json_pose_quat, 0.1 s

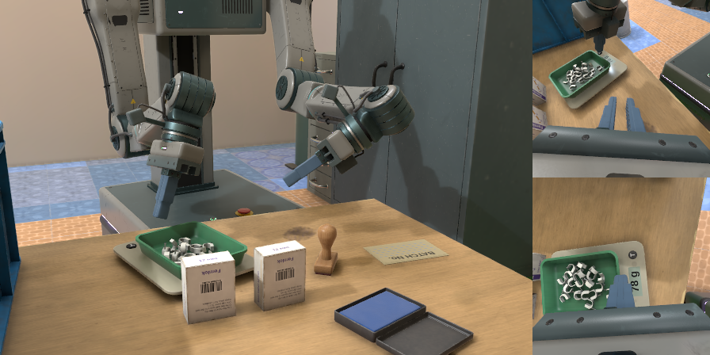R 518 -300 77, 16 -37 -91, -99 -11 -13, 0. L 588 -77 121, -42 -69 -59, -76 62 -17, 15. Camera 1373 -608 390, -82 50 -27, 52 85 0
{"right": {"position": [0.518, -0.300, 0.077], "rotation": [0.085, 0.720, -0.662, 0.188], "gripper": 0.000}, "left": {"position": [0.588, -0.077, 0.121], "rotation": [0.368, 0.348, -0.822, 0.262], "gripper": 0.015}}

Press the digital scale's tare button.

{"right": {"position": [0.509, -0.332, 0.079], "rotation": [0.044, 0.738, -0.666, 0.101]}}
